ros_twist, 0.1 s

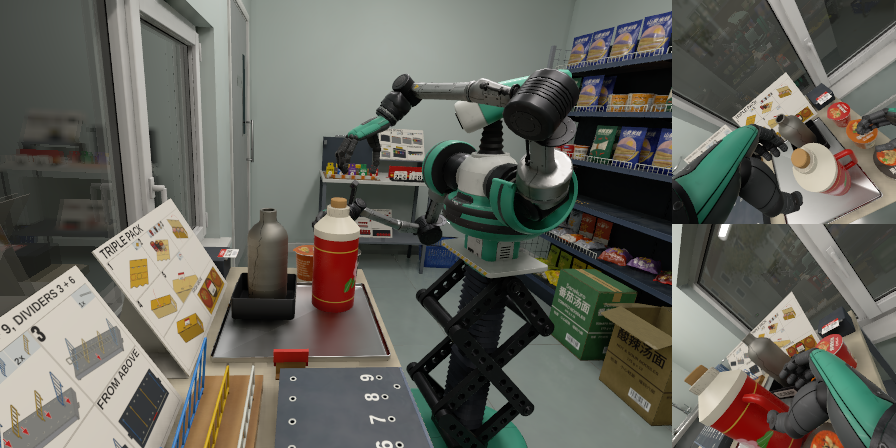R 457 -130 180, 12 98 -13, 99 -12 0, 48, tips 15 15 124, 21 79 125, 4 78 125, -13 79 122, -27 81 109. L 433 41 387, 0 0 -100, -99 10 0, 61, tips 15 -9 124, 22 -84 126, 4 -84 126, -12 -85 121, -27 -87 109. Base. Camera 702 979 519, -22 -93 -28, -98 21 6

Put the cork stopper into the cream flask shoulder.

finished: true
